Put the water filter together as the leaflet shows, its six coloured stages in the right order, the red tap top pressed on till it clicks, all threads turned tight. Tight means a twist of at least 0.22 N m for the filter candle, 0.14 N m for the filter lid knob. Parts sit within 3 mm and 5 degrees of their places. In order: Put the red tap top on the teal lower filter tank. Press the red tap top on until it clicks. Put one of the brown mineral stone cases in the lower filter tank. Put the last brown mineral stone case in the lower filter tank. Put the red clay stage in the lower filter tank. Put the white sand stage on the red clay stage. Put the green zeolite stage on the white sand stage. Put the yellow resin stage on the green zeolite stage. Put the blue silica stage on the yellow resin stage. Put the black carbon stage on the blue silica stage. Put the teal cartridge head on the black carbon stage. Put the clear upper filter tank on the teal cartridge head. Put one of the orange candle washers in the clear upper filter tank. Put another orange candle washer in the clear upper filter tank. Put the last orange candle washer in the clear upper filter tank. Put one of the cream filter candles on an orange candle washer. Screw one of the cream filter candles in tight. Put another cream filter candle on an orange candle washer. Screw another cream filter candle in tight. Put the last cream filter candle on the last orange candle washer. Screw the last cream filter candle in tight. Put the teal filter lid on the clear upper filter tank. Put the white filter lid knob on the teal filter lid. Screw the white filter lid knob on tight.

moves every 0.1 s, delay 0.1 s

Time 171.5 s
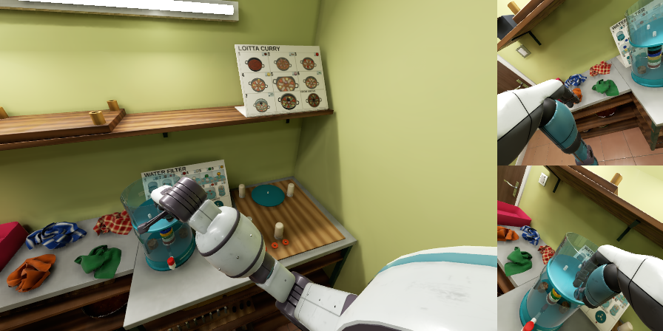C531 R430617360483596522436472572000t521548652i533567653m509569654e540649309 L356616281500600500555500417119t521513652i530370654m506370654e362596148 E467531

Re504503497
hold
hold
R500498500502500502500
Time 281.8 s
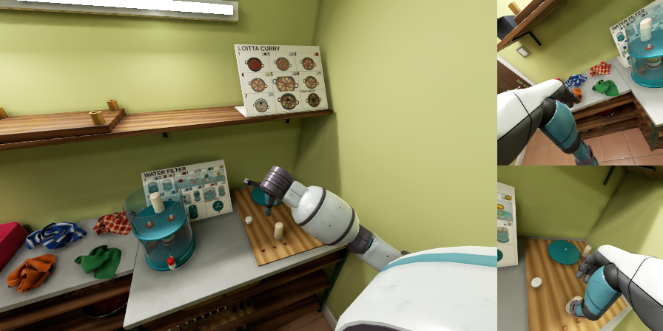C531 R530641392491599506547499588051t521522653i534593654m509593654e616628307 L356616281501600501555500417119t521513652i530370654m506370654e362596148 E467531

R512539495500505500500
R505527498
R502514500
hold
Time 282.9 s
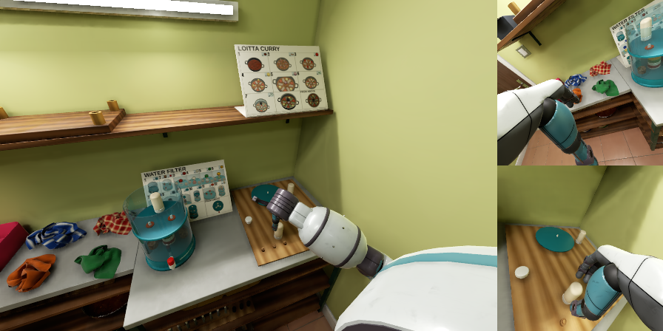C531 R534656390491599506552499585051t521522653i534593654m509593654e618630300 L356616281500600501555500417119t521513652i530370654m506370654e362597148 E467531

hold
hold
R504505505
R507511510
R506516509
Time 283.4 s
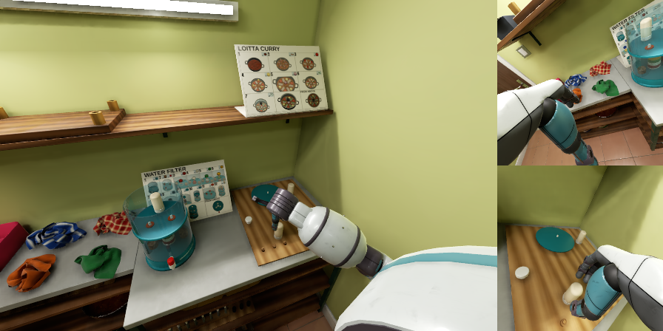C530 R535657392491599506552499585051t521522653i534593654m509593654e619630300 L356616281501600501555500417119t521513652i530370654m506370654e362597148 E467531

R503518506
R501518502
R500516500e501502497
R499509499
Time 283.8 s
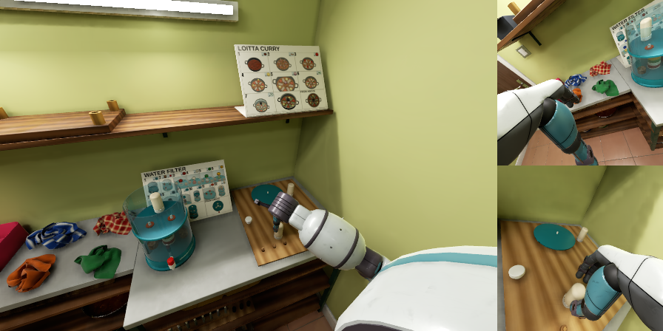C531 R537665394491599506552500585051t521522653i534593654m509593654e618632298 L356616281500600501555500417119t521513652i530370654m506370654e362597148 E467531

hold
R500499500
hold
hold
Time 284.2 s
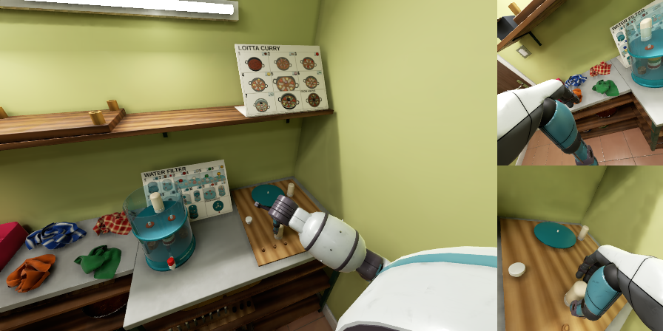C531 R537666394491599506552499585051t521522653i534593654m509593654e619631297 L356616280500600501555500417119t521513652i530370654m506370654e362596148 E467531

hold
Rt501502500i500499500m500498500
Rt501506500i500496500m500495500
Ri500496500
Ri500496500m500495500
Rt500503500i500496500m500495500
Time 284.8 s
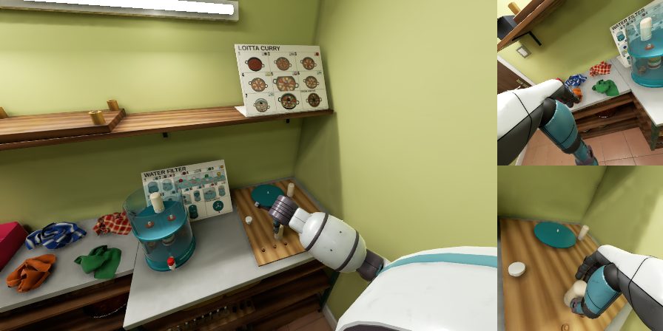C531 R537666394491599506552499585041t522528653i534589654m509588654e619631297 L356616280500600501555500417119t521513652i530370654m506370654e362596148 E467531

Rt500503500i500496500m500495500
Ri500496500m500495500
Rt500503500i500496500m500495500
Rt500499500i500496500m500501500
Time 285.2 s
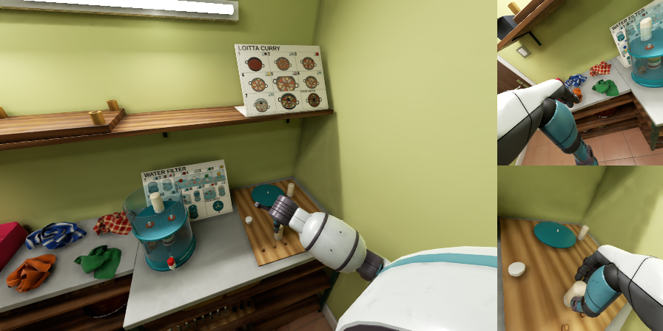C531 R537666394491599506552499585034t522529653i534584654m509583655e619631297 L356616280500600501555500417119t521513652i530370654m506370654e362596148 E467531

Ri500496500m500501500
Ri500496500
R500499500t500501500i500501500m500499500
R499493500t500506499i499499499m500497499
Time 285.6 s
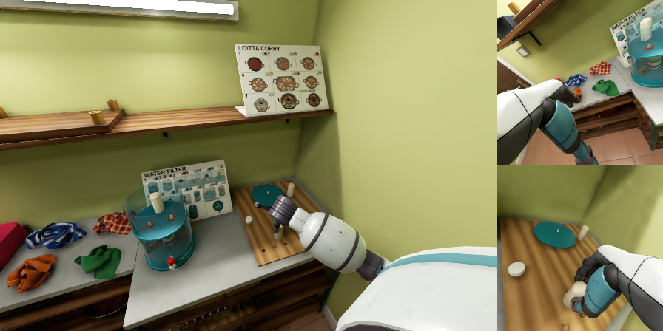C531 R537665393491599506552499585034t522528653i534581655m509584655e619631297 L356616280501600501555500417119t521513652i530370654m506370654e362596148 E467531

R497485500t500508499i499498499m499496499
R489475499500498500500
R479467497500496500500t500508499i500496500m500495499
R467460496500493500500t501509498i500495499m500495498e482496526
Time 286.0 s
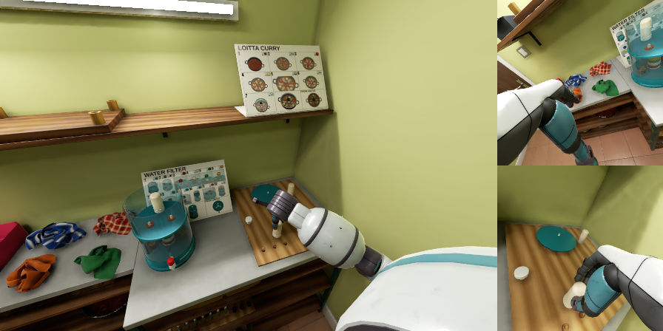C531 R532655393490599506550499587031t522531653i533582654m509583655e616631302 L356616280500600500555500417119t521513652i530370654m506370654e362596148 E467531

R458457495500491500500t501510498m500494498e476496532
R453456495500489500500t501512497i499495498m500493497e470497534
R451459494499488500500t501514497i499494498e466498533
R450459494499487500500m500493497e463496533
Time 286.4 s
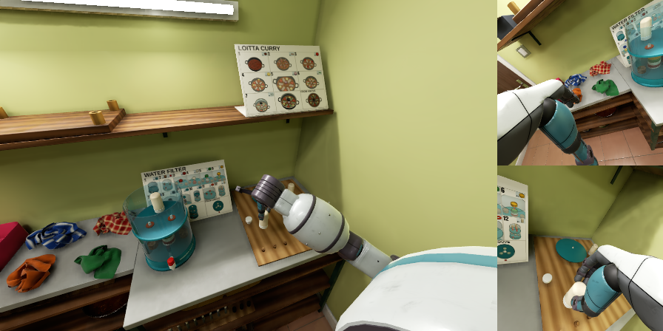C531 R512637390490599505536499593030t522531653i534581654m509582654e604630316 L356616281500600500555500417119t521513652i530370654m506370654e362596148 E467531

R450460494500486500500t501514497e462494532
R449462493500484501500e460494531
R448462494499484501500e459492530
R448462494499484501500e456490529
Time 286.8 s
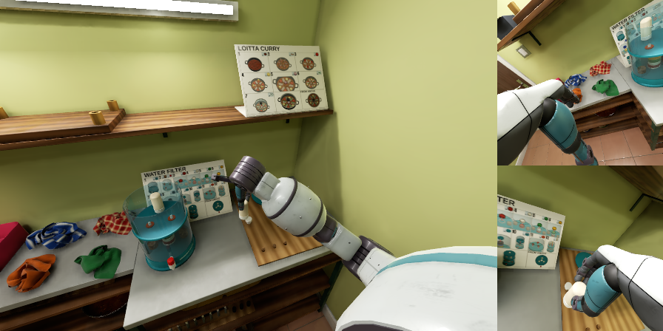C531 R490620387490599502514499599030t522531653i534581654m509582654e586627330 L356616281500600500555500417119t521513652i530370654m506370654e362596148 E467531

R448460494500483501500
R448463493500483501500
R448461494500484501500
R447461494500484501500
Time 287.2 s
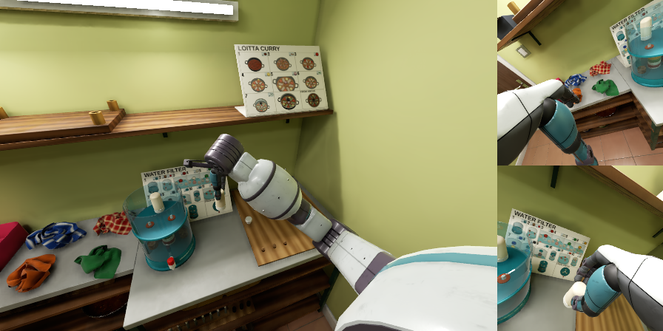C531 R467603384490599500489499599030t522531653i534581654m509582654e565620342 L356616281500600500555500417119t521513652i530370654m506370654e362596148 E467531

R445463493500484501500e458471526
R444465492500484501500e473454533
R445468493500485501500e481445534
R450477494499487501500e477460522
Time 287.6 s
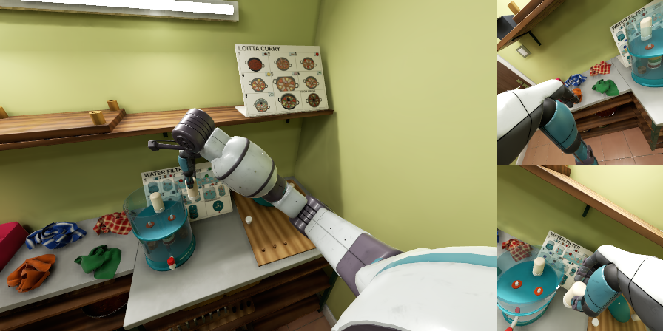C531 R442588380491600497465499594030t522531653i534581654m509582654e550602355 L356616281500600500555500417119t521513652i530370654m506370654e362596148 E467531

R454488495499490502500e471482508
R462502495500492502500
R472513497500494502500
R483526498
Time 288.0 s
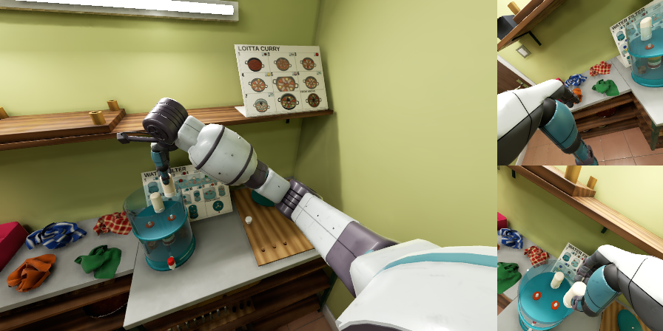C530 R426588378491599496453500588030t522531653i534581654m509582654e539598356 L356616281501600500555500417119t521513652i530370654m506370654e362597148 E467531

R491533500500499501500
R496531500
R499523500
R501513499
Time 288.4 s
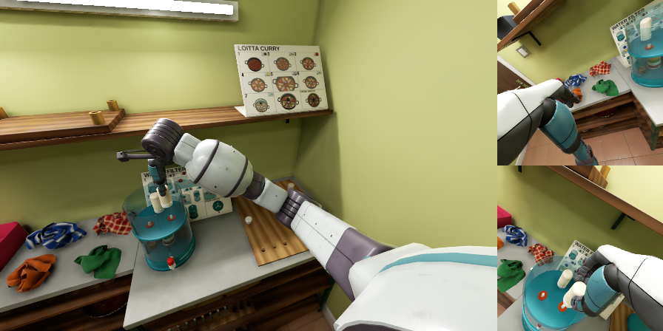C531 R423600378490599495452499588030t522531653i534581654m509582654e540604353 L356616281500600501555500417119t521513652i530370654m506370654e362596148 E467531

hold
R500500500
hold
hold
hold
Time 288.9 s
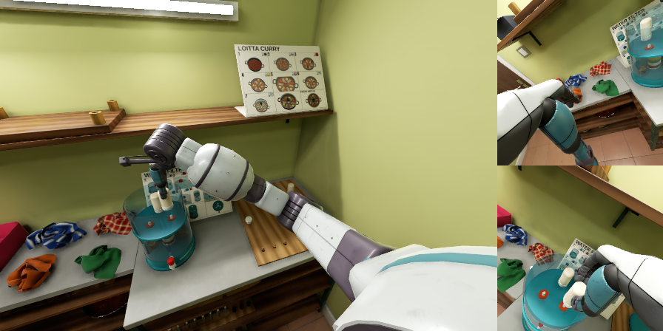C531 R423601378490599495453499588030t522531653i534581654m509582654e541605353 L356616281501600501555500417119t521513652i530370654m506370654e362596148 E467531

hold
R501511500501500500500
R501522501502500501500
R501528501
R500525501501500500500e510509495
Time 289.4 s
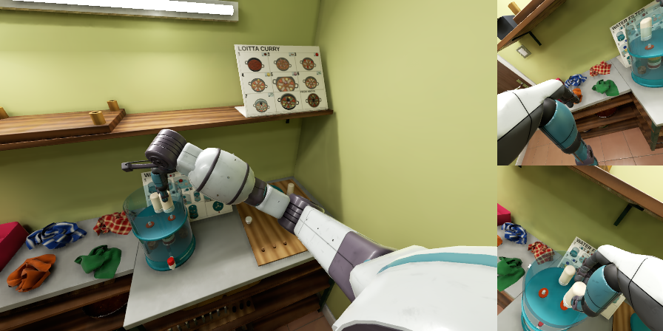C531 R423608378489599497453498588030t522531653i534581654m509582654e544609351 L356616281501600500555500417119t521513652i530370654m506370654e362597148 E467531

R500519500501500500500
R500513500
R500510499
R500513500
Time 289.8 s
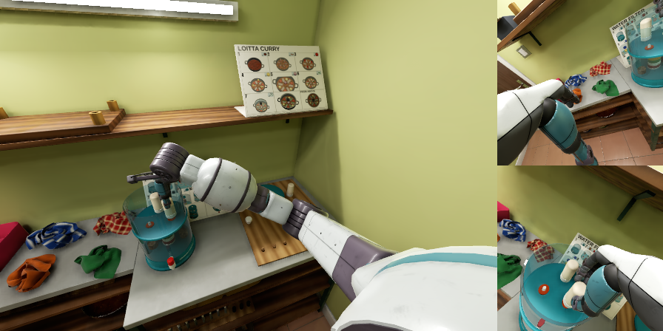C530 R423614379489599498453496588029t522532653i534581654m509582654e546611350 L355616281500600501555500417119t521513652i530370654m506370654e362597149 E467531

R499513501
R499512500499503499500
R499508500499509500500
R500507499500514500500
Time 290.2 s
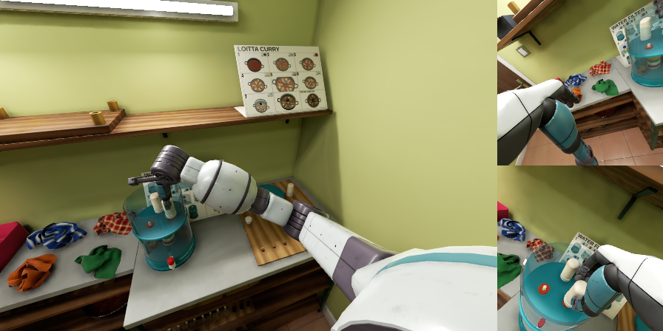C530 R423615379489599499456496590029t522532653i534580654m509582653e545612349 L355617281501600500555500417119t521513652i530370654m506370654e362597148 E467531

R500507499500518499500
R499507499499519499500
R498507499499519499500
R499507500500518499500
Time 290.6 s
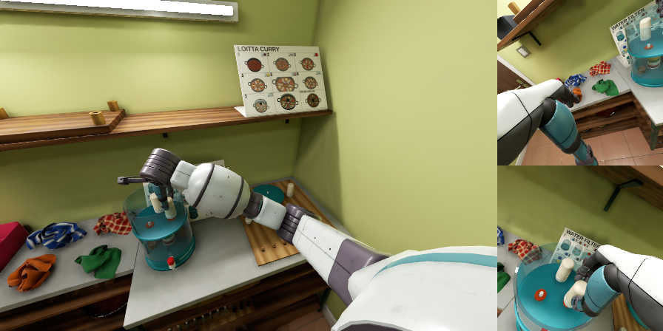C530 R423615379488599501480497598029t522532653i534580654m509582653e537614347 L356616281500600500555500417119t521513652i530370654m506370654e362597149 E467531

R499507500500516499500e484502497
R499507500500513499500
R499507500500508499500
hold
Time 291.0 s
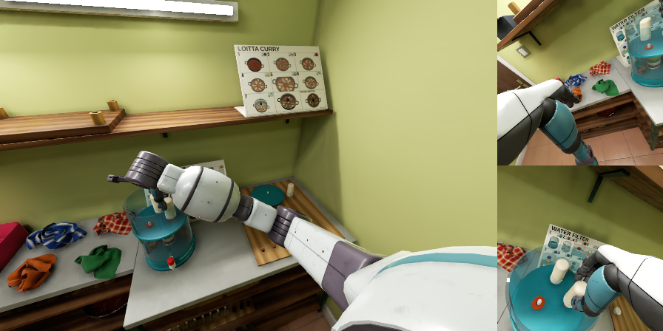C530 R423617378489599503501497600029t522532653i534580654m509582653e532615346 L356616281501600500555500417119t521513652i530370654m506370654e362596148 E467531

hold
hold
hold
hold
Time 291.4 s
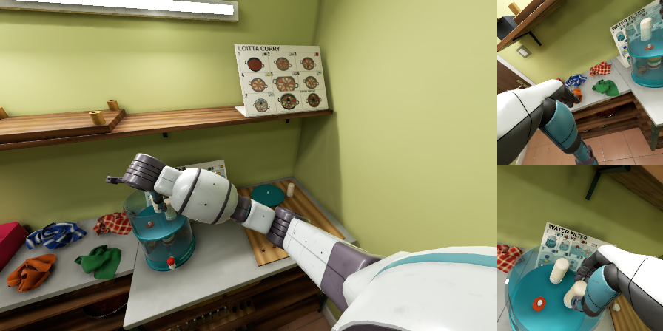C531 R423616378489599504503497600031t522530653i534581654m509583654e532614345 L356616281500600501555500417119t521513652i530370654m506370654e362596148 E467531

Rt501507498i499497499m500496499
Rt501500500i500501500m500499500
Rt500499500m500501500
R500501500i500501500
Rt499500500i500501500m500501500
R500500500t500499500i500501500m500502500
R500493500t500496500i500505500m500505500
R500484500t500495500i500504500m500505500
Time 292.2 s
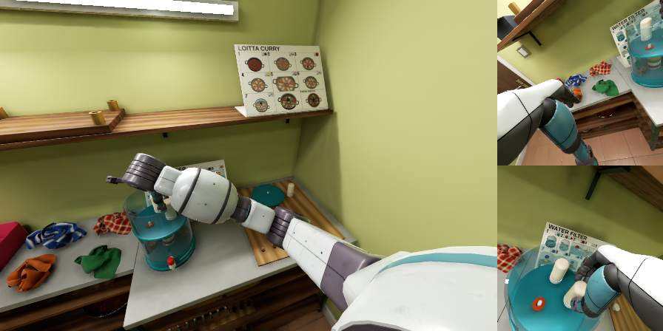C531 R423615378489599504503497600036t521528653i534583654m509586654e531614346 L356616281501600501555500417119t521513652i530370654m506370654e362596148 E467531

R499482500499500497500t500497500i500505500e491486507
R498486498498500494500t500499500i500503500e492475514
R496490497498500493500t500501500i500503500e499458525
R499496499498500493500i500502501m500501501e507449529
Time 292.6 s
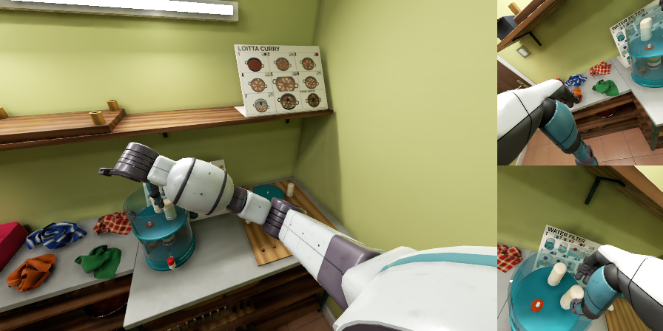C530 R422609377496600502502498600043t521525653i534588654m509589654e529603352 L356616281500600501555500417119t521513652i530370654m506370654e362596148 E467531

Re507465519
R502500501
R502501500499500500500
hold
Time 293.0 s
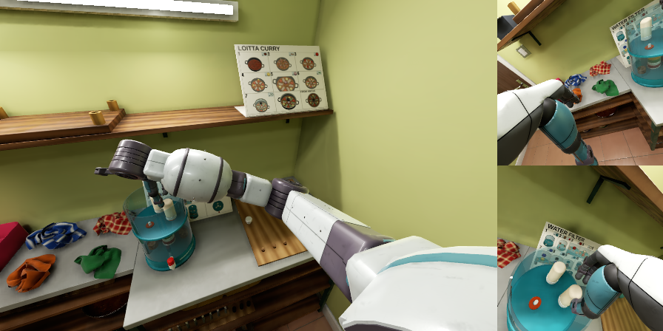C531 R423609378500600501503499600044t521526653i534590655m509590655e531594357 L356616281500600500555500417119t521513652i530370654m506370654e362596148 E467531

hold
hold
R499501500
R499501500
hold
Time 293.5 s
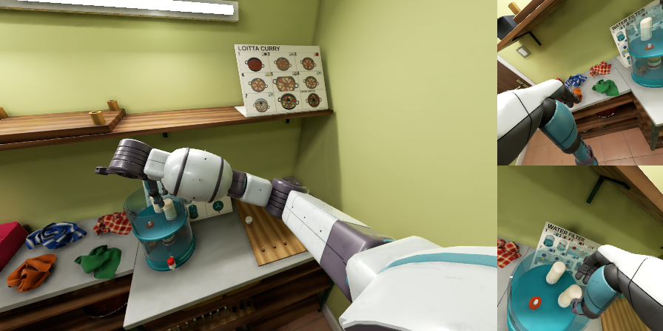C531 R423609378500600501503499600044t521526653i534590655m509590655e530594357 L356616281500600501555500417119t521513652i530370654m506370654e362596148 E467531

hold
hold
R500501500500486500500t500503500i500496500m500496500
R501501500500470500500t500507500i500492500m500492500
R502500501500461500500t500510500i500489500m500490500e542493507
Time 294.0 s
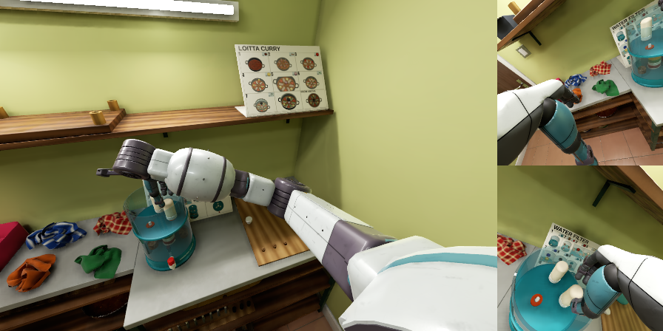C530 R423609378500600501481499598037t522529653i534586655m509586655e537593358 L356616281501600501555500417119t521513652i530370654m506370654e363596148 E467531

R502499501500456501500t500509501i500494500m500494500
R502499501499454501500t500503501i499495500m500495500
R501501501499453501500t500503500
R500500502499454501500t500504499i499496499m500496499
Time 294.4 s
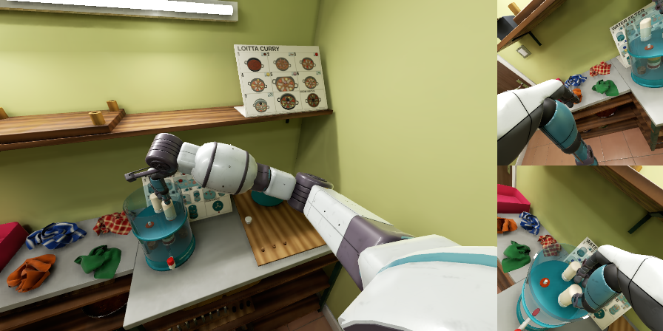C531 R423609378501600501424500565022t522536654i533578655m509579655e552590360 L355616281501600501555500417119t521513652i530370654m506370654e362597148 E467531

R500500502499455501500t500502500i500500499m500499500e520489504
R500499501499456502500i500501500e512484506
R501499502499458502500t500499500
R501499502499461501500
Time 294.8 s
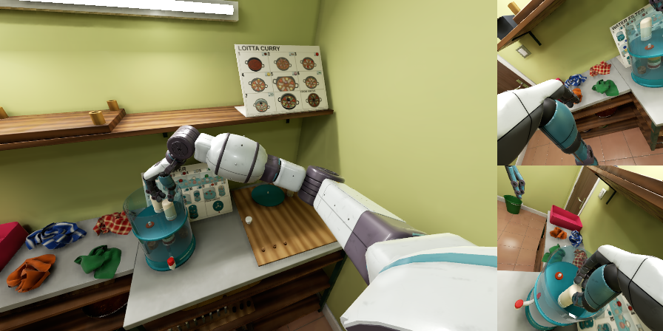C531 R423609378500600502400500505019t522538654i533578655m509578655e557585362 L356616281500600501555500417119t521513652i530370654m506370654e362596148 E467531

R500500501499464500500
R499499501499475501500
R499500501499489501500
hold
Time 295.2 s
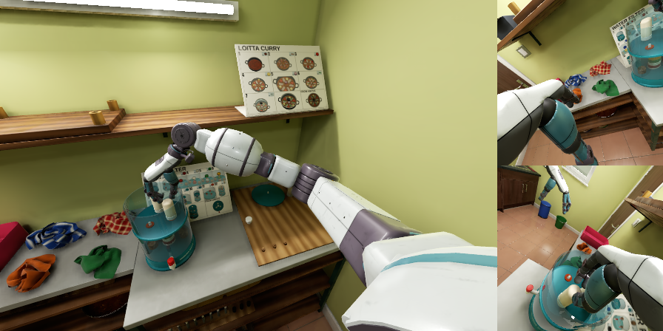C531 R423609379499600501405499468020t522538653i533578655m509578655e552584362 L356616281501600500555500417119t521513652i530370654m506370654e362596148 E467531

hold
hold
hold
R500510499500500499500
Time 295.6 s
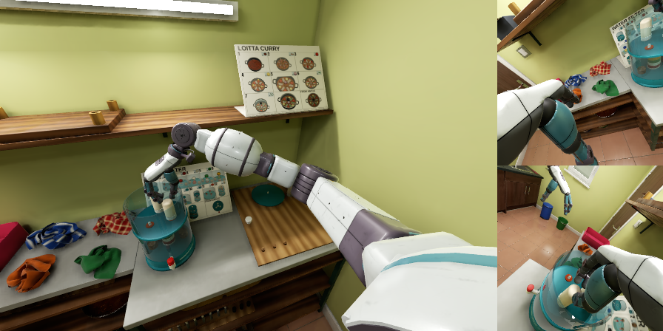C531 R423609379499600501405499468020t522538653i533578655m509578655e552584362 L356616281500600501555500417119t521513652i530370654m506370654e362596148 E467531

R500518499
R500514500
R502510501500503499500
R503510500499518499500t500501500m500501501e513508497
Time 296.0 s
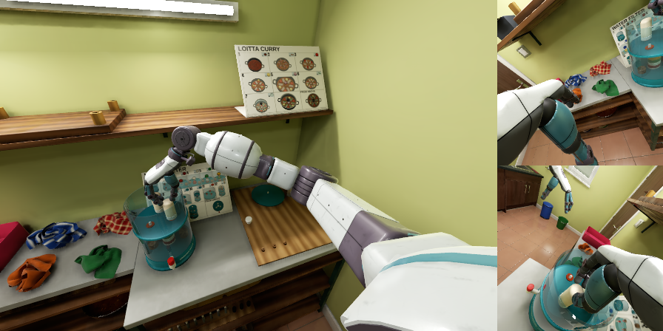C530 R423612379499600501405499470020t521537653i533578655m509577653e552586362 L356616281501600501555500417119t521513652i530370654m506370654e362597149 E467531

R504509500499534499500e515524490
R505509500500541499500m500501502e513526489
R504509499500543499500t501501500
R503509498499544499500
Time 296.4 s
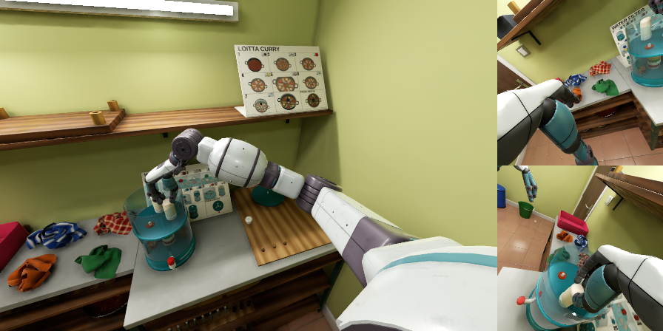C530 R423612378498600501403498525021t521538653i533578655m509580654e557593359 L356617281501600500555500417119t521513652i530370654m506370654e362597148 E467531

R502510498499546498500m499498502
R501510498499548498500m499497502
R500510498499551498500m499496502
R498510499499555498500m500495501
